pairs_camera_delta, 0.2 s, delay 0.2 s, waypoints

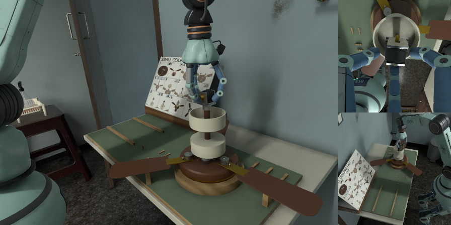R 86 -45 574, 7 93 35, 21 33 -92, 42, tips 0 -38 147, 33 19 147, -10 5 148. Base. Camera 1198, -8 -93 -35

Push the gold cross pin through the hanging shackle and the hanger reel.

position x=-4 y=+2 z=-4 rotation rx=+0.1 ry=+0.0 rz=-0.1 grip=+11 thumb thumb_x=+0 thumb_y=-3 thumb_z=+0 index index_x=+3 index_y=+1 index_z=+0 middle middle_x=-22 middle_y=+13 middle_z=-1 | base forward=+0 left=+0 turn_left=+0.0
